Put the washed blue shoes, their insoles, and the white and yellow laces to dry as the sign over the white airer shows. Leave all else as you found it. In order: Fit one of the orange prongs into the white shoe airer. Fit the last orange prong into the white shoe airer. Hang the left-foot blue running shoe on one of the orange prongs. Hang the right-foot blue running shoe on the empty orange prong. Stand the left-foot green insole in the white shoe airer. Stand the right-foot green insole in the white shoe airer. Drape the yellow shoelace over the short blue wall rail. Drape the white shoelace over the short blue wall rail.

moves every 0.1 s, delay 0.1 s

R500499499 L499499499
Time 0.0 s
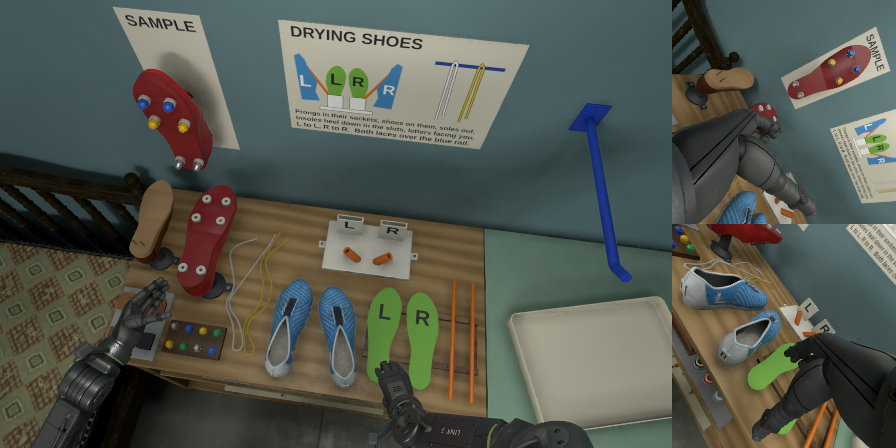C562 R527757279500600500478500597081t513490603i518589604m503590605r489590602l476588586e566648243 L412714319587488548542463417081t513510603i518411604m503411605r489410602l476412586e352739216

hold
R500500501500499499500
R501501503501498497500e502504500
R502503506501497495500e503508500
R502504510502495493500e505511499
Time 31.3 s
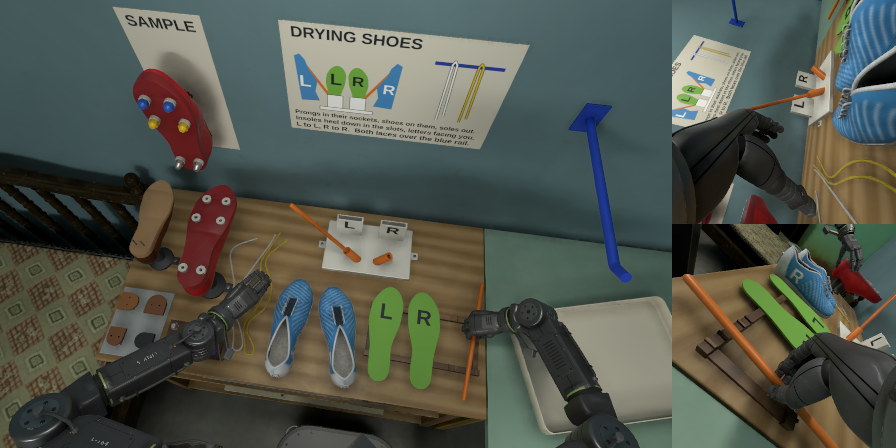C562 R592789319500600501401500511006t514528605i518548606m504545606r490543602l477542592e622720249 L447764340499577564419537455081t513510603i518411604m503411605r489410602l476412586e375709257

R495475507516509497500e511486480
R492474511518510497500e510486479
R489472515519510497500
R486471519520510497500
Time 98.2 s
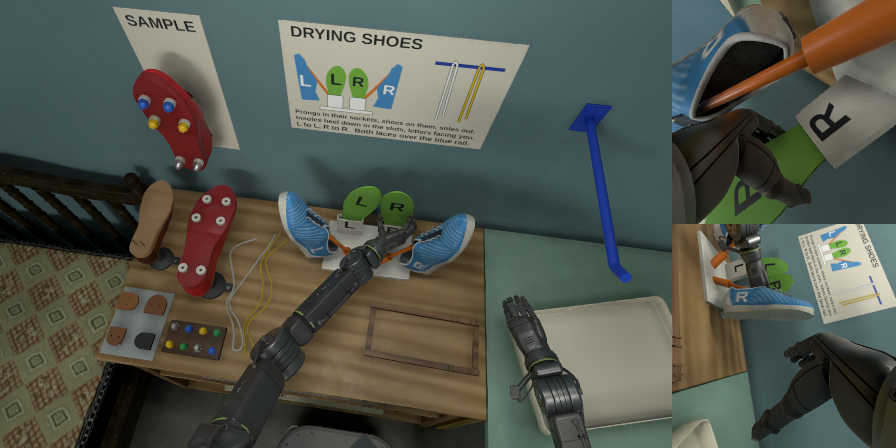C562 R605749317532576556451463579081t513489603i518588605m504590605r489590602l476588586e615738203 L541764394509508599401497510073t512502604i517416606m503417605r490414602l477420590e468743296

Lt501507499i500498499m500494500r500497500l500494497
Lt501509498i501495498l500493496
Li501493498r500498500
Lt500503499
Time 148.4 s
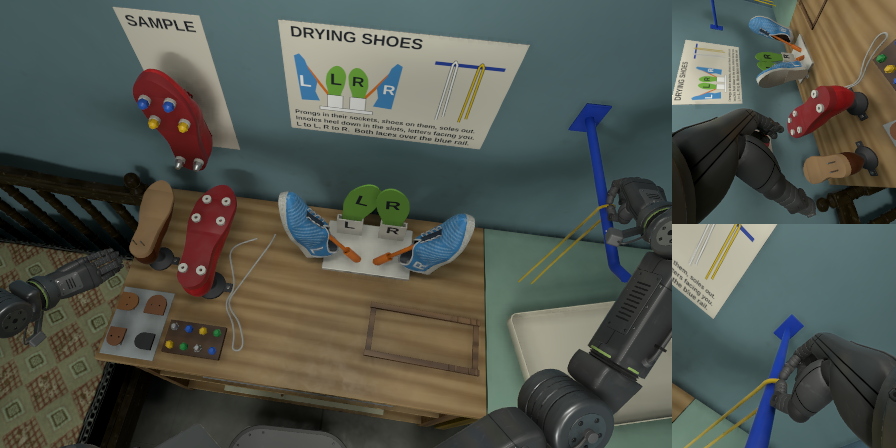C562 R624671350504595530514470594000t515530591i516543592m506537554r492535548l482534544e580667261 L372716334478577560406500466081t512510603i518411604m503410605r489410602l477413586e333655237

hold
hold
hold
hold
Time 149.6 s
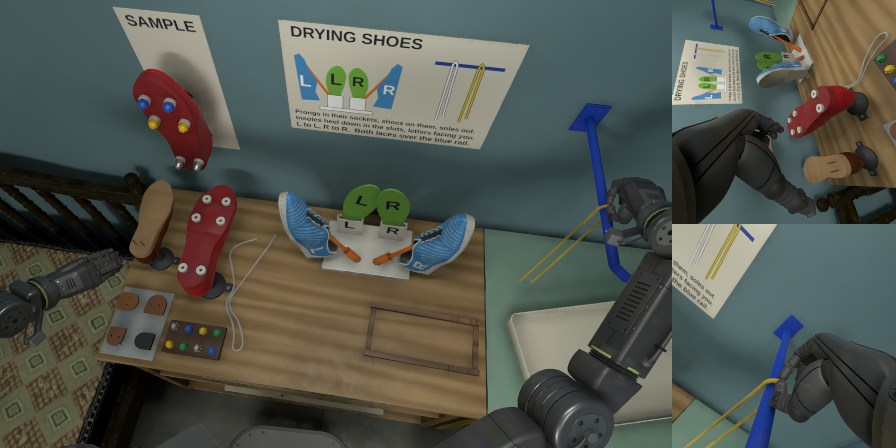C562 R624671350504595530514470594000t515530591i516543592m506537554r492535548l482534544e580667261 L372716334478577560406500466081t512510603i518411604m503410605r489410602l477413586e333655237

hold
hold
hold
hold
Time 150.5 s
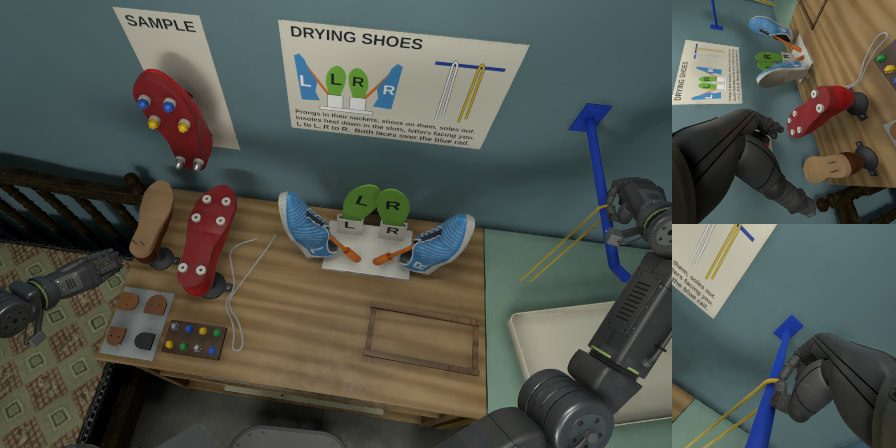C562 R624671350504595530514470594000t515530591i516543592m506537554r492535548l482534544e580667261 L372716334478577560406500466081t512510603i518411604m503410605r489410602l477413586e333655237

hold
hold
hold
hold
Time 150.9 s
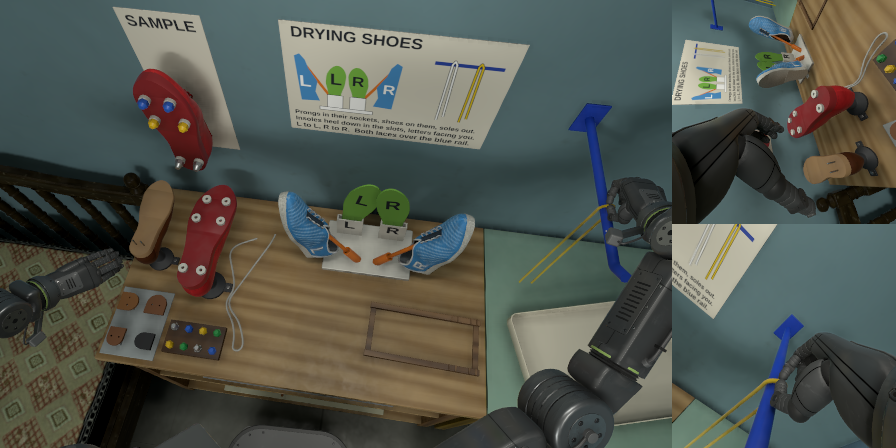C562 R624671350504595530514470594000t515530591i516543592m506537554r492535548l482534544e580667261 L372716334478577560406500466081t512510603i518411604m503410605r489410602l477413586e333655237

hold
hold
hold
hold
hold
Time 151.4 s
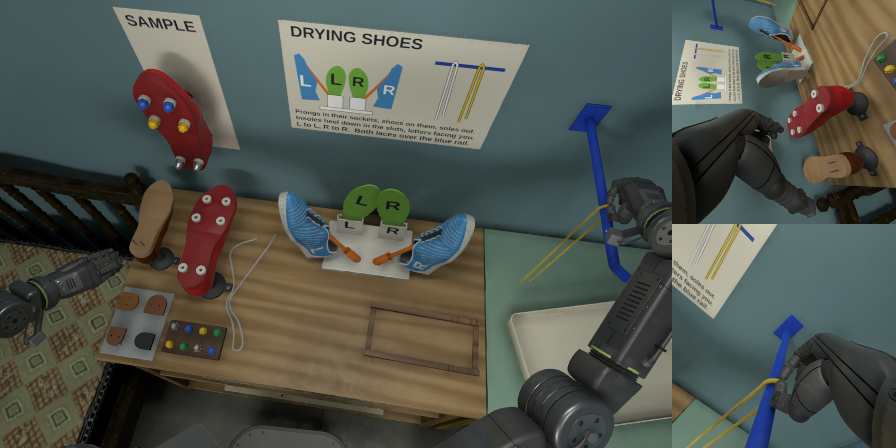C562 R624671350504595530514470594000t515530591i516543592m506537554r492535548l482534544e580667261 L372716334478577560406500466081t512510603i518411604m503410605r489410602l477413586e333655237

hold
hold
hold
hold
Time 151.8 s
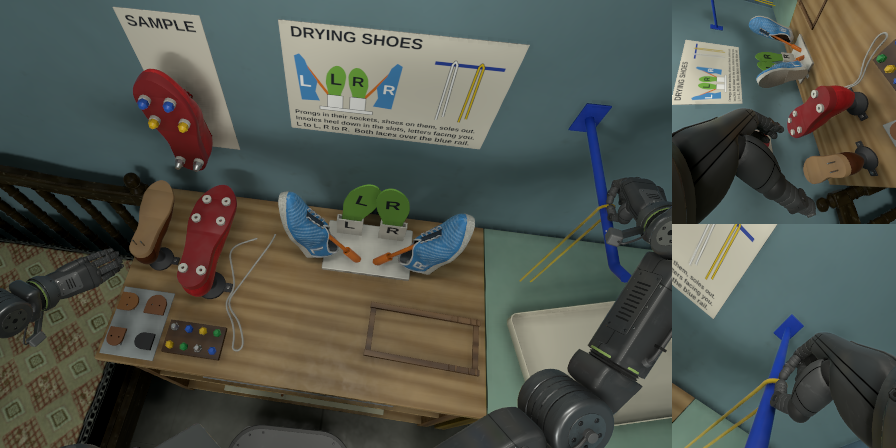C562 R624671350504595530514470594000t515530591i516543592m506537554r492535548l482534544e580667261 L372716334478577560406500466081t512510603i518411604m503410605r489410602l477413586e333655237

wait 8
Rt500504498i501496497m500500501l500500501
Rt500501498i500501498m500500502r500500502l500500502
R499498499t500497499i499507499m500500504r500499503l500499503
Rt500495500i499509500l500499505
Ri499508501r500498503
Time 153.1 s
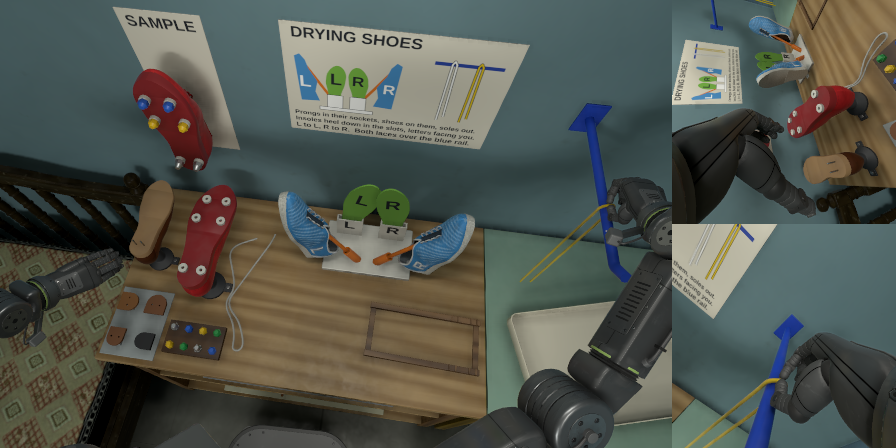C562 R624670350504595530514470594000t515529590i516547591m506537557r492535551l482534546e580667261 L372716334478577560406500466081t512510603i518411604m503410605r489410602l477413586e333655237

Rm500500502r500498503
Rm500499504
Rr500500502
hold
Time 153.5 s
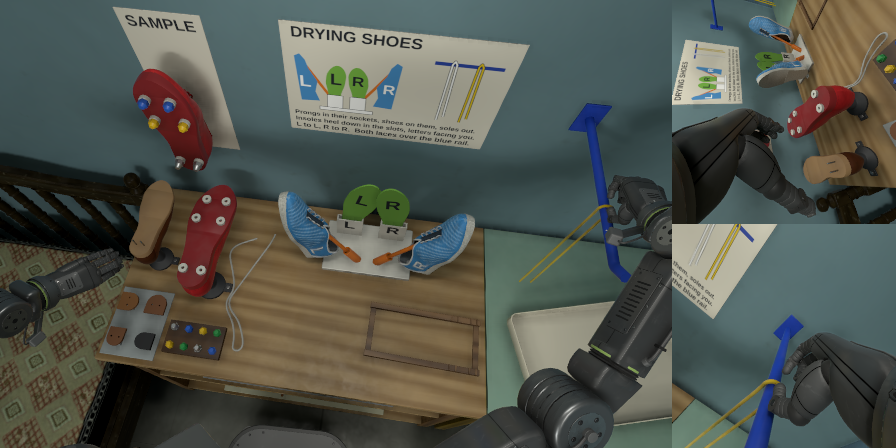C562 R624670350504595530514470594007t515526591i515553592m506537560r492533554l482533550e580667261 L372716334478577560406500466081t512510603i518411604m503410605r489410602l477413586e333655237

hold
R500498498r500501501
hold
R499495498
R498489499500499500500
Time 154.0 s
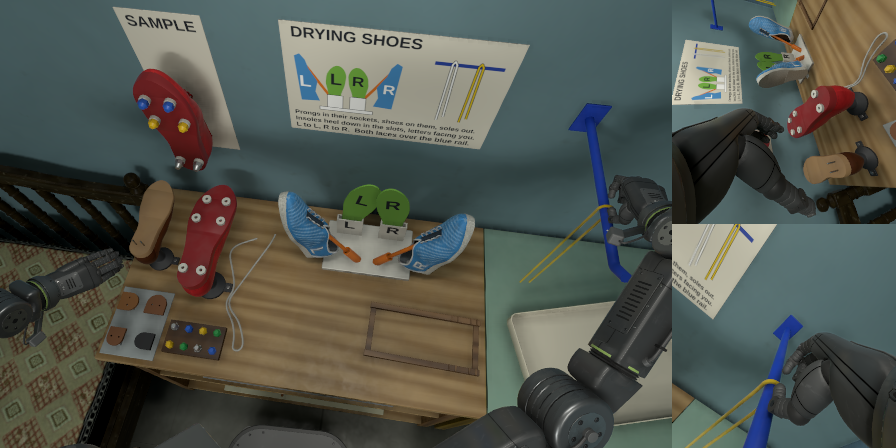C562 R624670350504595530514470594007t515525591i515554592m506536562r492534556l482533550e580666262 L372716334478577560406500466081t512510603i518411604m503410605r489410602l477413586e333655237

R493486498499498501500
R484487497498496501500
R473494496496494502500e503501492
R461506494496492502500e511513481
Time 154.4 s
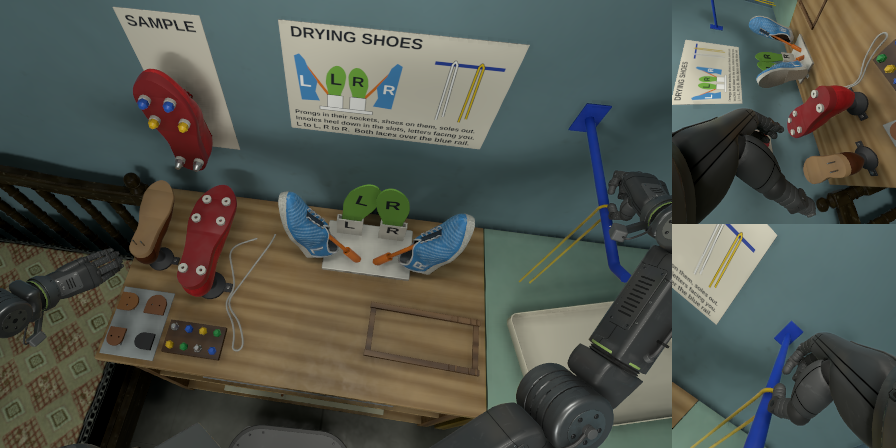C562 R620666349502596528510472595007t515525591i515554592m506536562r492534556l482533550e579664262 L372716334478577560406500466081t512510603i518411604m503410605r489410602l477413586e333655237

R451519492495491503500e515519475
R446529491495491503500e515523470
R443533491495492503500e513519471
R443536490496493503500
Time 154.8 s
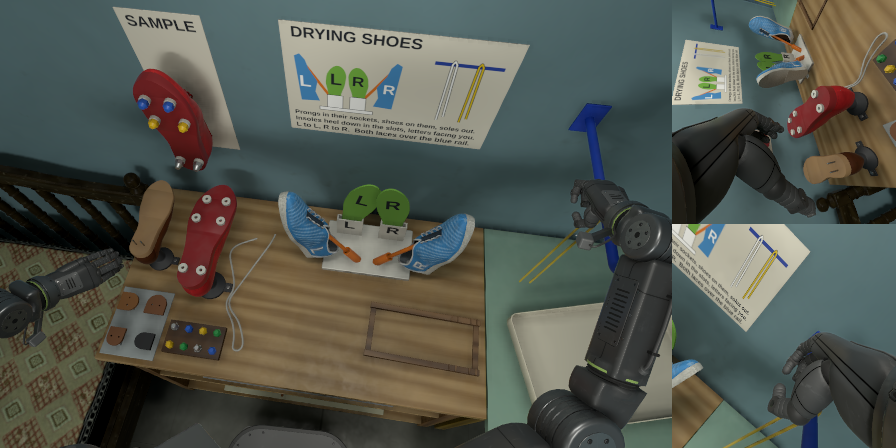C562 R603674347498597523502477597007t515525591i515554592m506536562r492534556l482533550e584671252 L372716334478577560406500466081t512510603i518411604m503410605r489410602l477413586e333655237

R443536490496494503500
R444537490497494503500
R445537490497494503500
R446537490497494503500
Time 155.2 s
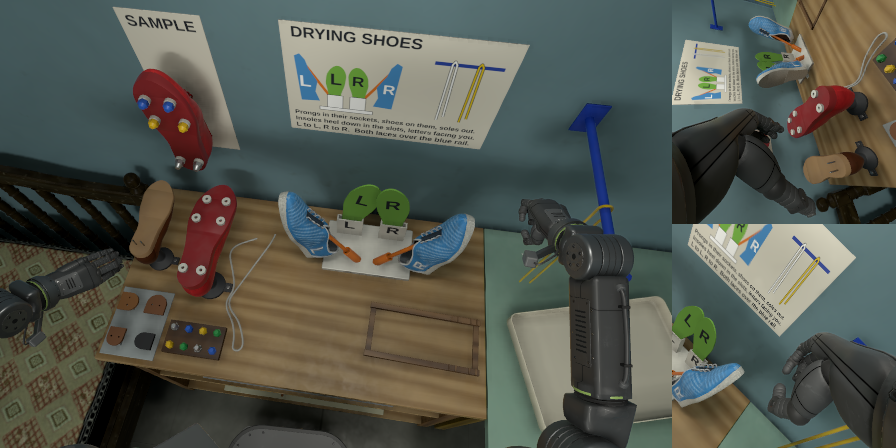C562 R584687344494598519496481598007t515525591i515554592m506536562r492534556l482533550e587675244 L372716334478577560406500466081t512510603i518411604m503410605r489410602l477413586e333655237

R447537490497495502500
R447538490497495502500
R447538490497495502500
R447538489497495502500
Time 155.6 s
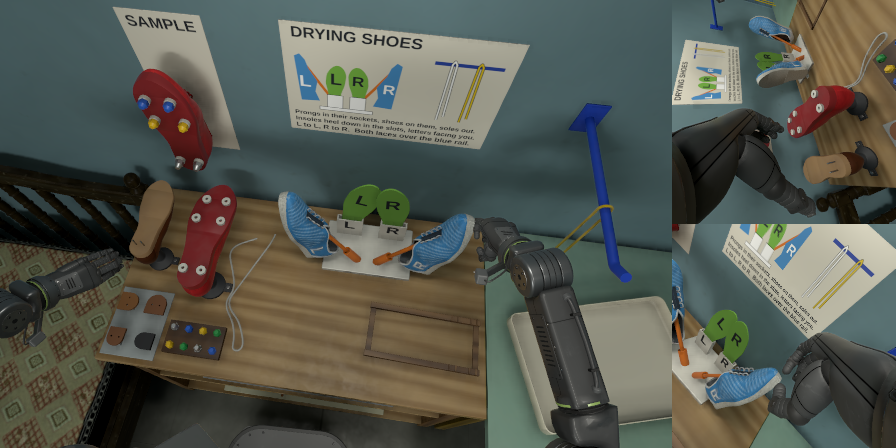C562 R568698341492598516491484598007t515525591i515554592m506536562r492534556l482533550e587677241 L372716334478577560406500466081t512510603i518411604m503410605r489410602l477413586e333655237

R447538489498496502500
R447538489498496502500
R447539489498496502500
R446539488497495502500
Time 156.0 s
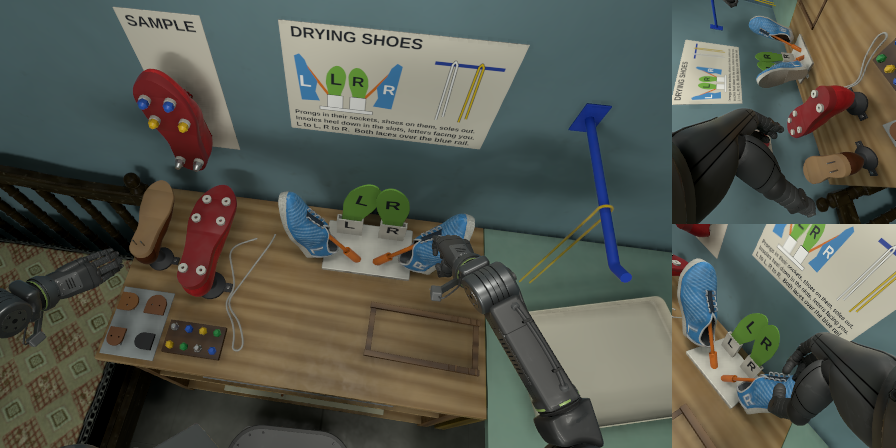C562 R548713337489599512486487598007t515525591i515554592m506536562r492534556l482533550e587680241 L372716334478577560406500466081t512510603i518411604m503410605r489410602l477413586e333655237

R446539488498495502500e496509516
R446539488498496502500e495512518
R447539488498496502500
R447539488498496502500
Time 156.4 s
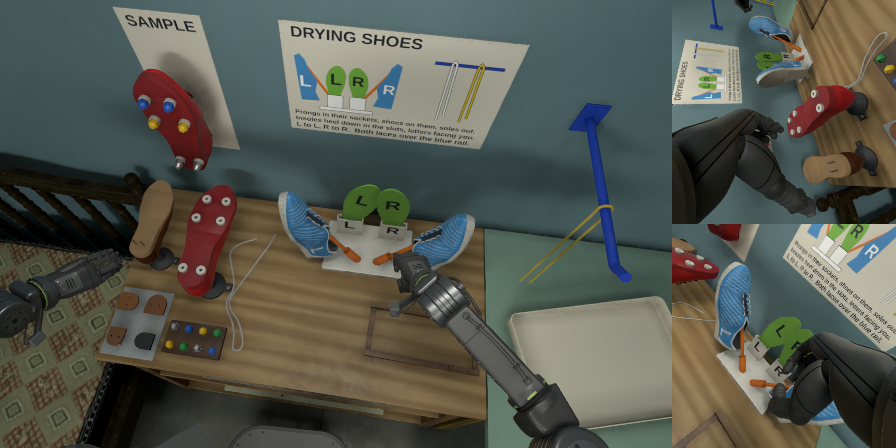C562 R529727334487599509482489598007t515526591i515554592m506536562r492534556l482533550e585685247 L372716334478577560406500466081t512510603i518411604m503410605r489410602l477413586e333656237

R447539488498496502500
R447539488498496502500
R447540488498496502500
R447540488498496502500
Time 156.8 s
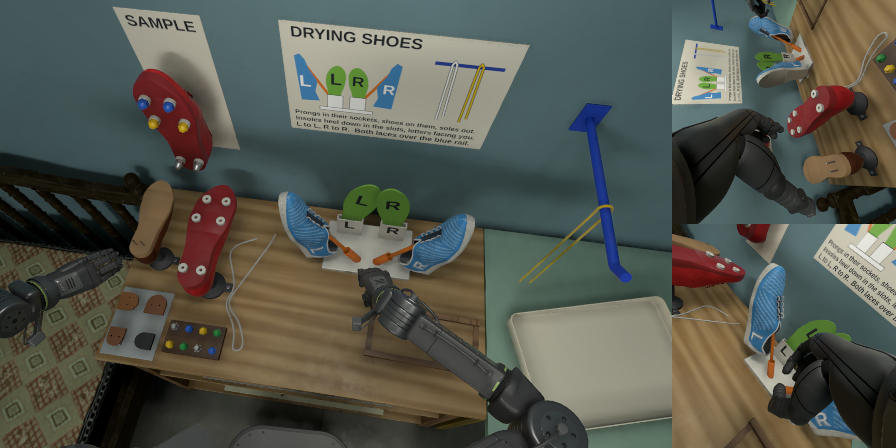C562 R511741330485599505477491597007t515526591i515554592m506536562r492534556l482533550e581693256 L372716334478577560406500466081t512510603i518411604m503410605r489410602l477413586e333655237

R447539488498496501500e477531528
R447539487498495501500e474531527
R447539487498495501500e472532525
R447539487498495502500
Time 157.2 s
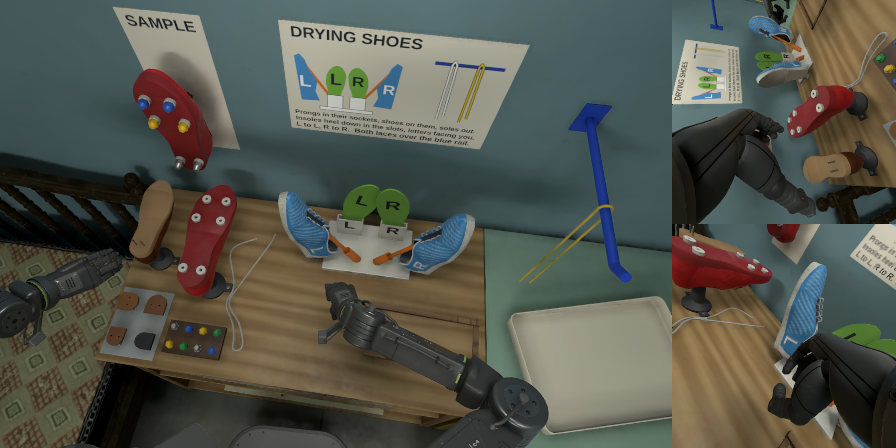C562 R492755326483599502472494596007t515526591i515554592m506536562r492534556l482533550e572704266 L372716334478577560406500466081t512510603i518411604m503410605r489410602l477413586e333655237

R447539488498496502500
R447538488498495502500
R447538488498495502500
R448538487498495502500e460531513
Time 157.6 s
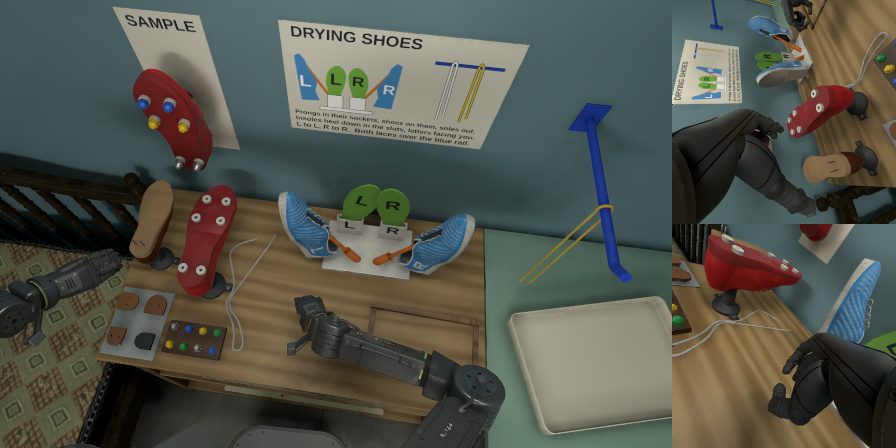C562 R474768322481598498467496594007t515526591i515554592m506536562r492534556l482533550e560717272 L372716334478577560406500466081t512510603i518411604m503410605r489410602l477413586e333655237

R448538487498495502500e459528511
R449538488498494502500
R451536489498493503500
R454535489497492503500
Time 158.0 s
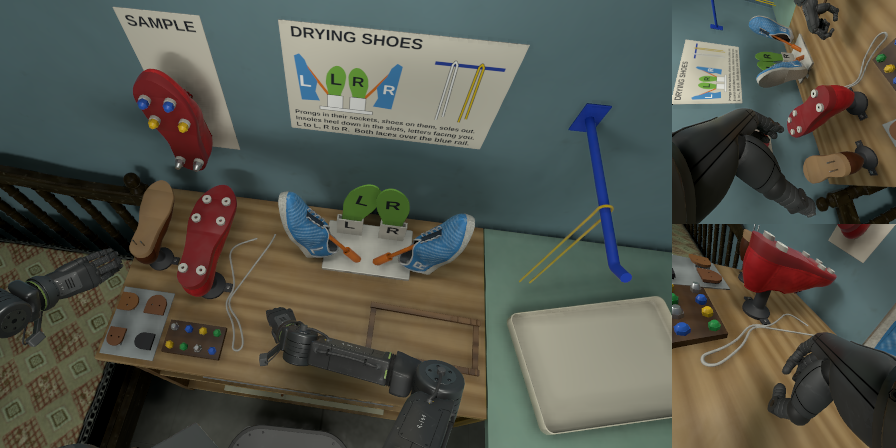C562 R456782318479598493460498592007t515526591i515554592m506536562r492534556l482533550e545726275 L372716334478577560406500466081t512510603i518411604m503410605r489410602l477413586e333655237

R461530490497492503500
R471523491497494502500
R481514494498496502500
R491507496
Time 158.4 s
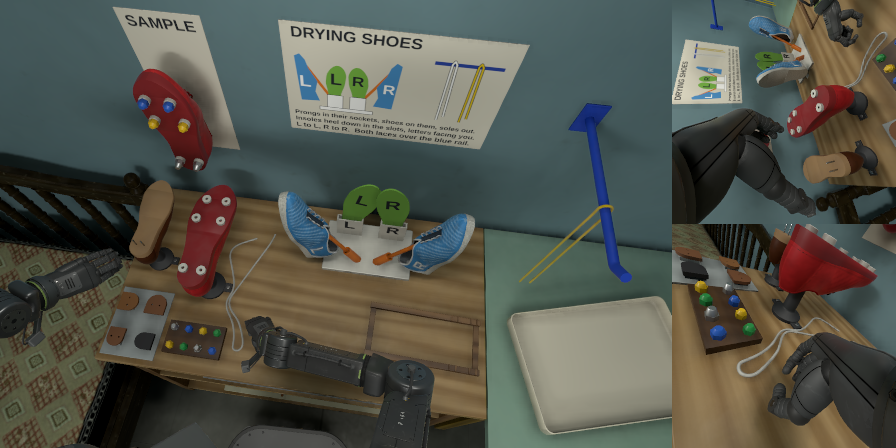C562 R445790315478597489454500589007t515526591i515554592m506536562r492534556l482533550e536730276 L371716334478577560406500466081t512510603i518411604m503410605r489410602l477413586e333655237

hold
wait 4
R501499500
R502499500
hold
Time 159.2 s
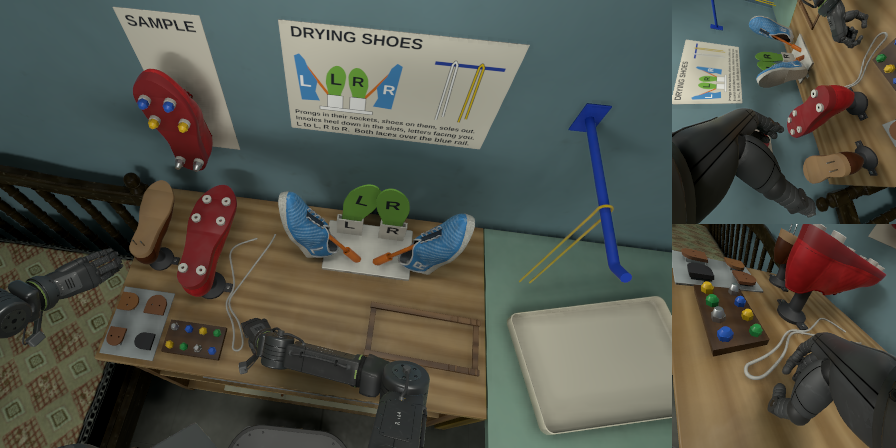C562 R443791315477597488453500588007t515526591i515554592m506536562r492534556l482533550e534731276 L372716334478577560406500466081t512510603i518411604m503410605r489410602l477413586e333655237

hold
hold
R501500499
hold
R501500499500499500500
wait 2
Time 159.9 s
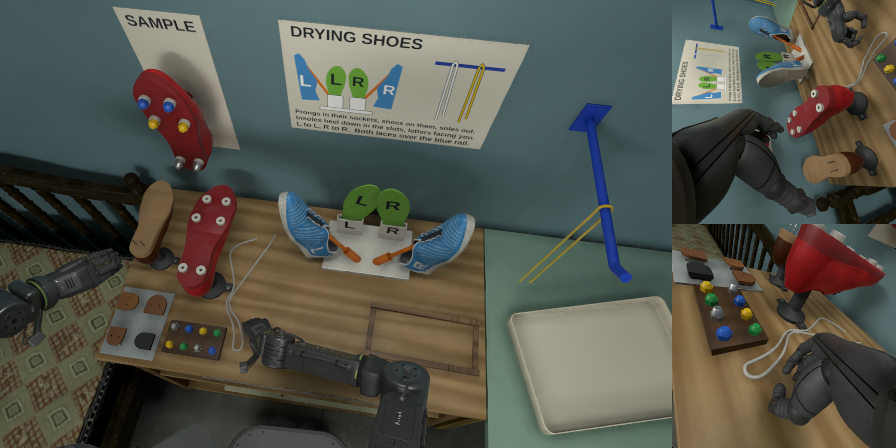C562 R443791315477597488452500588007t515526591i515554592m506536562r492534556l482533550e535731276 L372716334478577560406500466081t512510603i518411604m503410605r489410602l477413586e333655237

hold
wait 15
R498501498
R494503496
R488507492500499500500e488504501
